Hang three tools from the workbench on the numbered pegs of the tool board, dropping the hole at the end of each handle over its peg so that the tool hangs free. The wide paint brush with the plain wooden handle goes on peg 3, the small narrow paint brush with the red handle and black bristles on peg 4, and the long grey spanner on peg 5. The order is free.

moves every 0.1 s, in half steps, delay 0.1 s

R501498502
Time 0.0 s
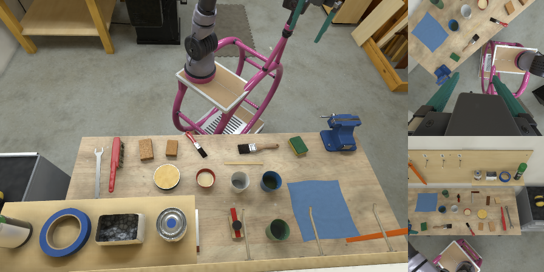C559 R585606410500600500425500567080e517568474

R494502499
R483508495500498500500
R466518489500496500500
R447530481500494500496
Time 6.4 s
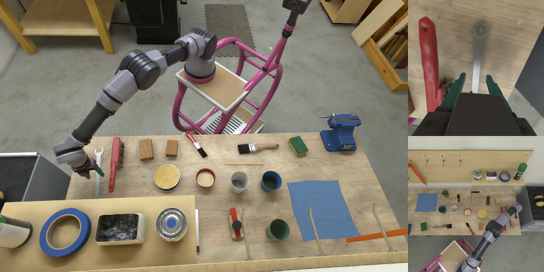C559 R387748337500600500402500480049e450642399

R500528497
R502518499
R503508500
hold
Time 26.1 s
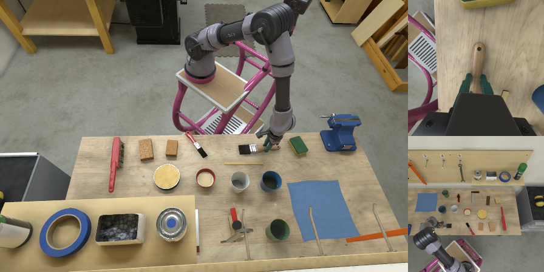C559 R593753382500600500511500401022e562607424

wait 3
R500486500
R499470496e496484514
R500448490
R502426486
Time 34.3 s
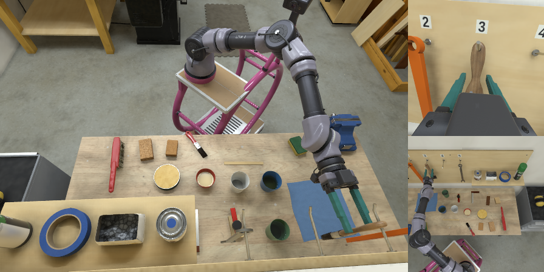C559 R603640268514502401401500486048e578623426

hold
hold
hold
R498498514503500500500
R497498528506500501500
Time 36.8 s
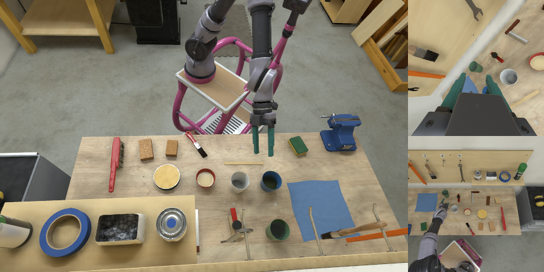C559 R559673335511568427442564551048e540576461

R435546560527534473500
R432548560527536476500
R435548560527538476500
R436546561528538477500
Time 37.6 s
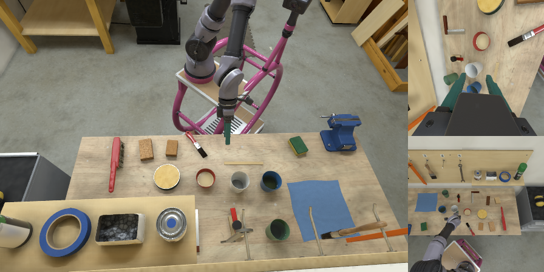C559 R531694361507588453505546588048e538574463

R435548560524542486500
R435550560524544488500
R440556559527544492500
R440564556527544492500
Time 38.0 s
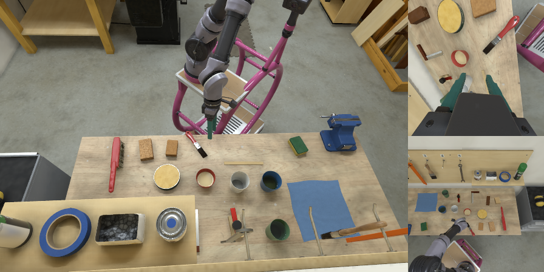C559 R517705373505595468538528588048e541577458

R443574554526544494500e543548422
R446580551526544497500
R455582546524540498500
R459582541523536500500
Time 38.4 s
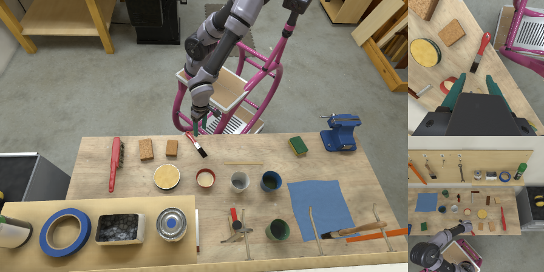C559 R503723386502599488569507572048e550590437

R469580532517528502500
R479572522511520501500
R490558513506512501500
R497542505503504500500e508538462
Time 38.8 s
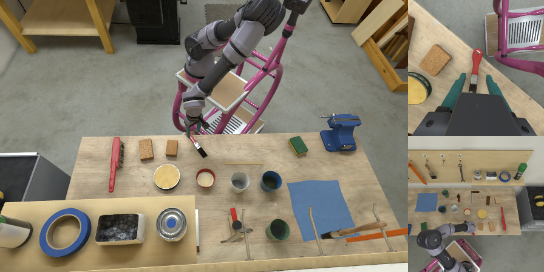C559 R497739392501600500581500558048e552602421

R500524503e508526478
R501512502500500500500e502512490
Re500502497
hold
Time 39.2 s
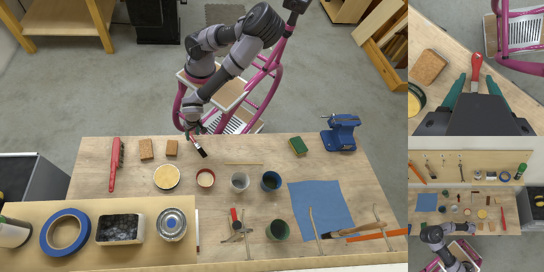C559 R497745392501600500582499557048e553606418

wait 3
R500498500
R502500499
hold
R501498502
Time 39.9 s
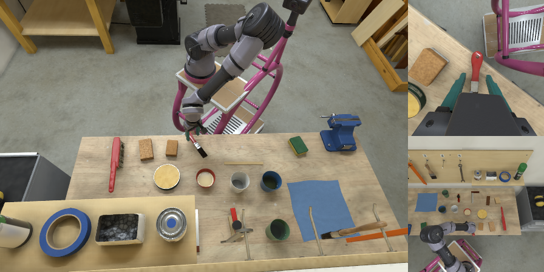C559 R497745392501600500582499557048e553606418

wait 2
R501506502
R500514500
R500524500
R498532501
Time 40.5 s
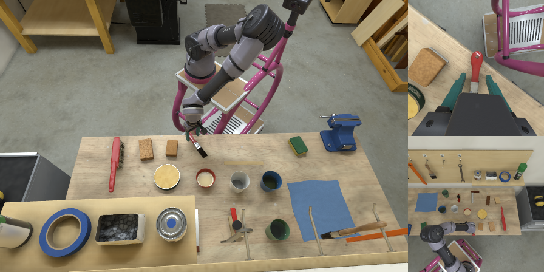C559 R497747392501600500582499557048e553609416

R498528501
R500518500
R503508500
R501502502
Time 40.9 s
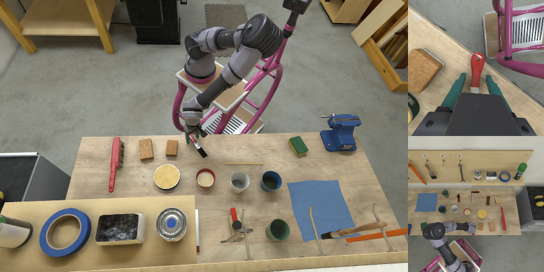C559 R497753392501600500582499557048e553612412

hold
R500498500500500500460
R501498502500500500460
R501498502500500500460
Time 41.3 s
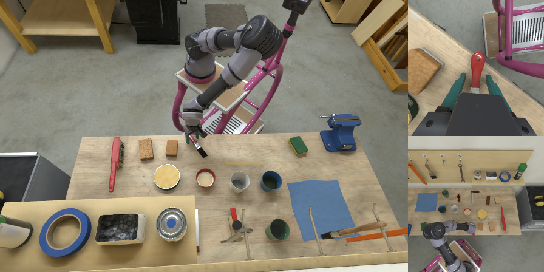C559 R497753392501600500582499557048e553612412

hold
hold
R500498503500500500473
hold
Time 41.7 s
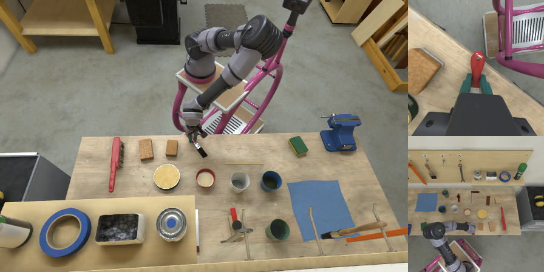C559 R497753392501600500582499557020e553612412

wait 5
R502486499
R505472496
R507450492
R510430490
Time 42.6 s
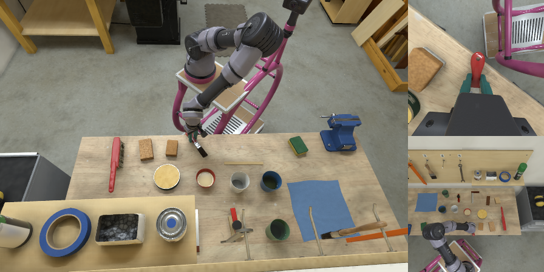C559 R498749391501600500582499557020e553608416

R513414484
R518404481498496501500e515448573
R521406472496486501500e510450574
R528414465493476501500
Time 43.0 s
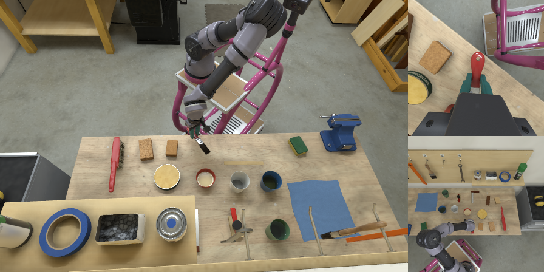C559 R501730387500600499580500559020e555596431

R533424455488468502500
R538430449486460501500
R540434445484454503500
R542436443483452504500
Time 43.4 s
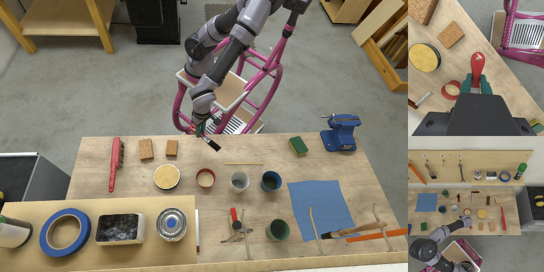C559 R507716378500600492566506575020e553589441

R543436445482452507500
R542436443481450508500
R542436443481452508500
R543434442480452511500
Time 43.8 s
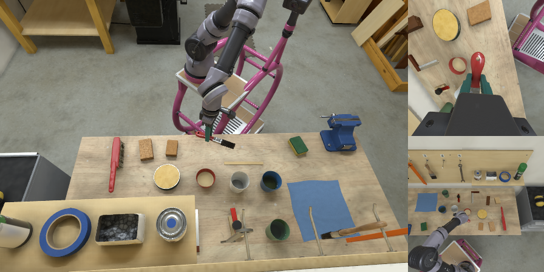C559 R515703366501598480534519592020e548583450

R543434442482452512500
R542434443483454514500e489490519
R542434443481454515500e493492516
R543436445480454516500
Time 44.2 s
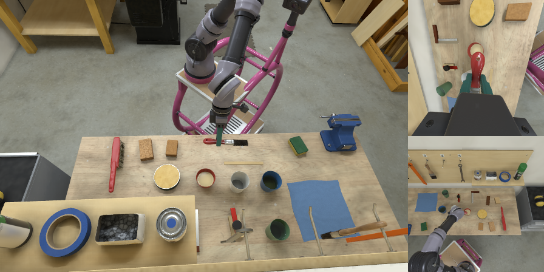C559 R526687352502594466494534594020e544579456

R543436445481456518500
R542434443481456521500
R542434443481456521500
R542434443481458521500
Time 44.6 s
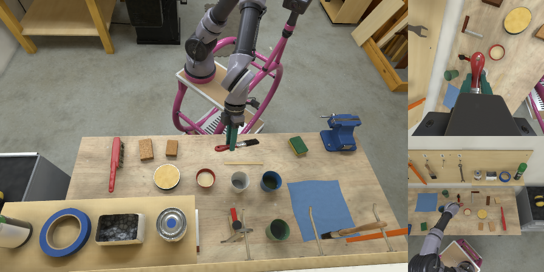C559 R533675341502589455462542582020e542578457

R543432445480458523500
R542432443480460526500
R540434445480460526500
R543434445481460528500
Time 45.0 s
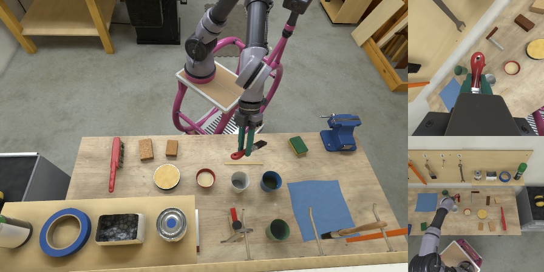C559 R543660326502582443429542557020e542578455

R543432445480462529500
R543432445478462530500
R541432446479464532500
R540434445479464532500
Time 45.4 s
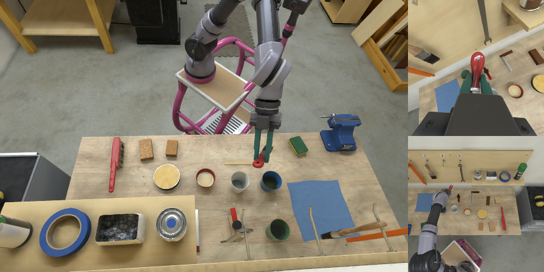C559 R552646314503574432408529527020e543580452

R542434443479466532500
R538438442481470531500e517520471
R535448441486476527500
R526460440488482520500
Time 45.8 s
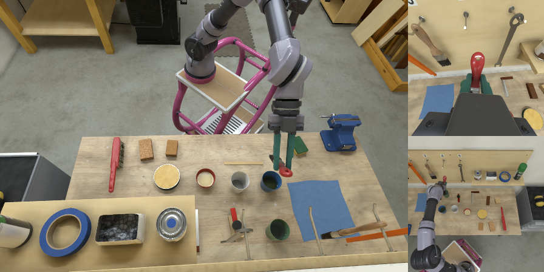C559 R560634303504566425401511504020e545583447

R515476442492490512500
R510486448495494507500
R506494462
R500496477
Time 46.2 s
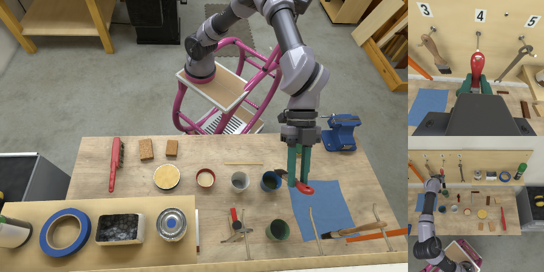C559 R564628289504562422400499495020e547590434

R500496490
R500496497
hold
hold
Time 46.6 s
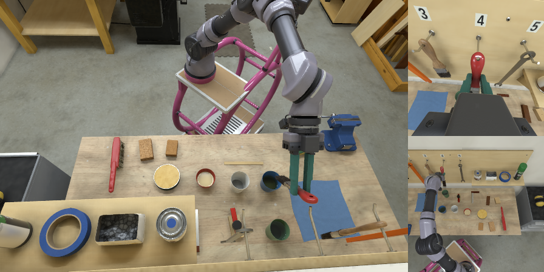C559 R564628286504562421400499494020e547591433

hold
hold
hold
R499496506
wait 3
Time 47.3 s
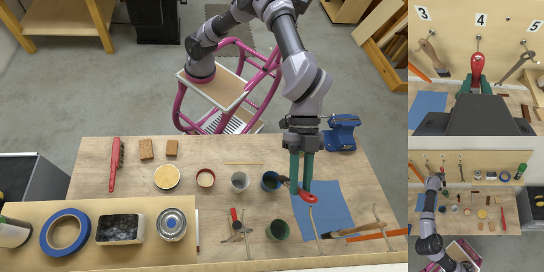C559 R564628287504562421400499494020e547591433

R500500497
R501504492
R500508490
R501506492
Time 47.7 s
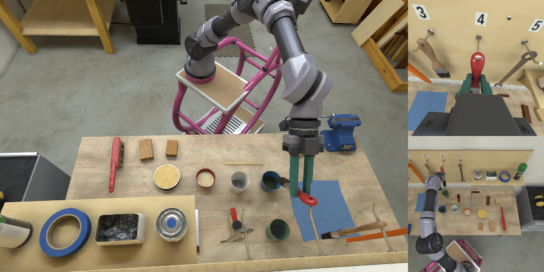C559 R564629285504562422400499494020e547592432

R501504492
R502506490497500500500
R501510489492500499500
R502510486483500498500
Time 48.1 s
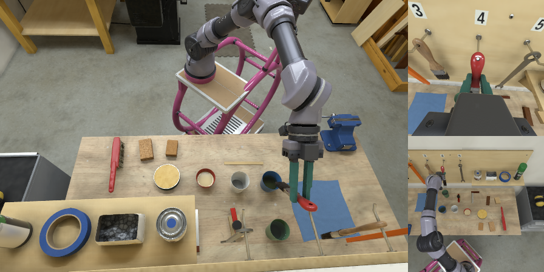C559 R564632282504560420400499495020e548594429

R502508483473500498500
R502508483468500498500
R501506482462500497500
R502504480462500497500
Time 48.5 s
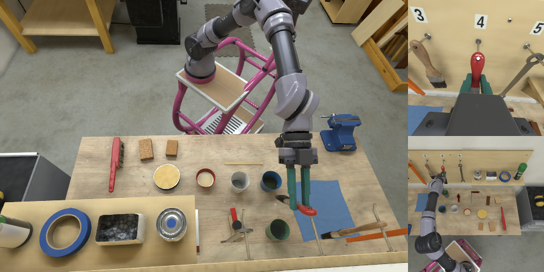C559 R564634278505540409400500495020e550594431

R502502480462500497500
R501500479462500497500
R501498476463500499500
R502496473466500499500
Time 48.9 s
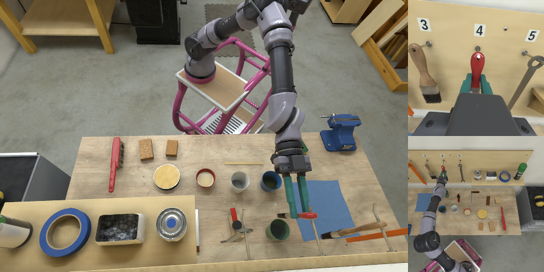C559 R565635272505514401400500495020e555598428

R502496473476500499500
R500496474486500498500
R501496482
R502500486497500500500
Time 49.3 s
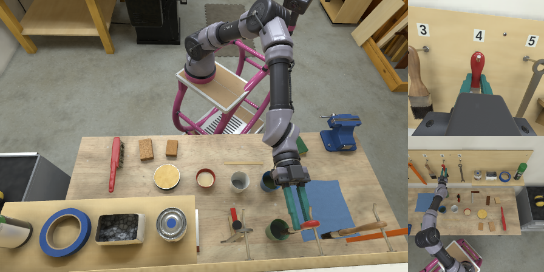C559 R565635266505502400400500495020e557604423

hold
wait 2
R500496503500500500540
R500496503500500500540
R500498503500500500540
